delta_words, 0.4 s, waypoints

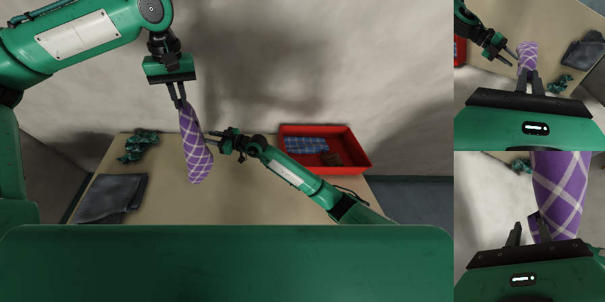R -75 502 430, -89 22 40, -41 0 -91, 35. L -132 282 367, 1 100 -6, -98 0 -19, 10. Base. Head 0 54. Camera 817, 0 82 58, 100 0 0

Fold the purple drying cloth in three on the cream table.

R left 20 down 4 away 7 cw 1 L right 0 close 5 B500500500 E499500
